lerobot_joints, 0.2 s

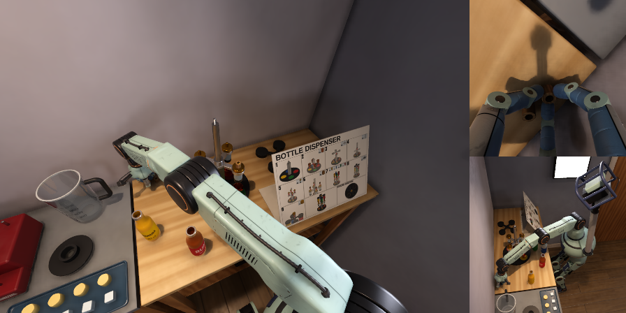R joints -27 71 33 -5 59 23, 654 344 22, 18 7 -98, 98 10 19, 15, tips 0 -15 147, 15 8 147, -13 8 147. Torso joints 282. Base. Camera 45 179 712, 63 -26 -73, -39 -92 0
{"j1.pos": -27.3, "j2.pos": 70.9, "j3.pos": 32.6, "j4.pos": -5.2, "j5.pos": 58.8, "j6.pos": 22.6, "grip.pos": 11, "thumb_x.pos": 0.0, "thumb_y.pos": -14.6, "thumb_z.pos": 147.0, "index_x.pos": 14.6, "index_y.pos": 8.3, "index_z.pos": 147.3, "middle_x.pos": -13.2, "middle_y.pos": 7.6, "middle_z.pos": 147.5, "t1.pos": 282.0, "forward.pos": 0.0, "left.pos": 0.0, "turn_left.pos": 0.0}

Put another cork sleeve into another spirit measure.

{"j1.pos": -27.3, "j2.pos": 70.9, "j3.pos": 32.6, "j4.pos": -5.2, "j5.pos": 58.8, "j6.pos": 22.6, "grip.pos": 0, "thumb_x.pos": 0.0, "thumb_y.pos": -5.5, "thumb_z.pos": 142.3, "index_x.pos": 1.5, "index_y.pos": 1.3, "index_z.pos": 140.5, "middle_x.pos": -1.9, "middle_y.pos": 1.1, "middle_z.pos": 140.5, "t1.pos": 282.0, "forward.pos": -0.1, "left.pos": 0.0, "turn_left.pos": 0.0}
